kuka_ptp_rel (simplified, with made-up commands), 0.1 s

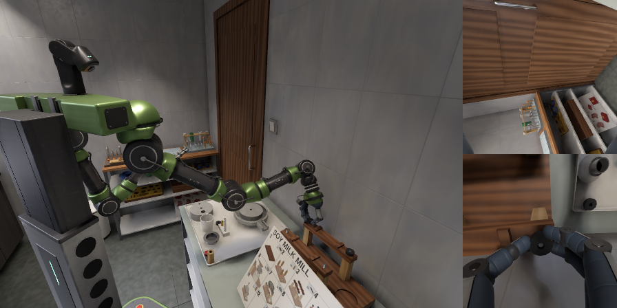R joints 45 47 60 -39 -98 -107, 496 -729 173, 1 1 -100, 59 81 1, 17, tips 0 -19 143, 12 12 145, -12 18 145. L joints -18 5 127 -2 -101 -2, 598 58 251, 90 -28 -33, -30 14 -94, 126, tips 0 103 127, 12 -102 129, -12 -102 129. Torso joints 618. Base. Camera -381 -786 805, 83 43 -36, 46 -89 -1

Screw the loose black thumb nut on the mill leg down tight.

R: PTP_REL {A1 0.08, A2 0.83, A3 -1.49, A4 0.19, A5 -1.62, A6 3.18}
R: GRIP(2.8)
R: SET_thumb({thumb_x 0.0, thumb_y -8.1, thumb_z 3.1})
R: SET_index({index_x 0.0, index_y 5.0, index_z 2.0})
R: SET_middle({middle_x 0.0, middle_y 8.5, middle_z 3.0})
L: PTP_REL {A1 0.01, A2 -0.02, A3 0.05, A4 0.01, A5 -0.02, A6 -0.01}
